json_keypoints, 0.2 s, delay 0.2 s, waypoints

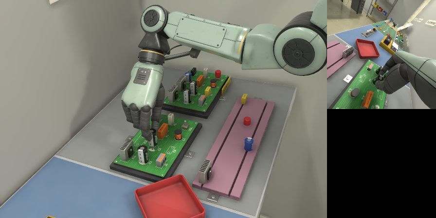R 609 69 76, 0 1 -100, -6 100 1, 8, tips 20 37 148, 21 75 150, 8 54 76, -14 52 68. Base. Camera 217 639 603, 43 -71 -56, -87 -48 -7
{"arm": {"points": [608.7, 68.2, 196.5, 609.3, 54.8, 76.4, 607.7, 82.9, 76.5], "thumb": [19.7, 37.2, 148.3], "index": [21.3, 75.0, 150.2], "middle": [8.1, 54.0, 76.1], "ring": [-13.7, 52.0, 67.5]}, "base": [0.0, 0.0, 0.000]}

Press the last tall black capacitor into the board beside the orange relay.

{"arm": {"points": [608.7, 68.2, 193.5, 608.8, 58.8, 73.5, 608.2, 78.8, 73.6], "thumb": [22.8, 53.7, 143.3], "index": [23.3, 59.0, 144.2], "middle": [8.0, 53.8, 76.3]}}
